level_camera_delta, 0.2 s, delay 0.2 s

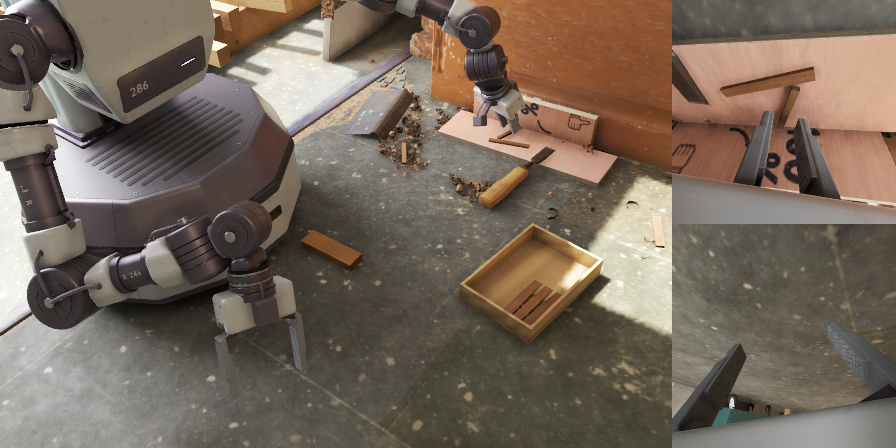R -181 759 529, 4 88 -48, 82 24 52, 104. L 337 835 1241, 37 90 23, -54 0 84, 26. Camera 862, -7 66 75, 99 10 0

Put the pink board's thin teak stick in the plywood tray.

R500500500 L502517501500501500500
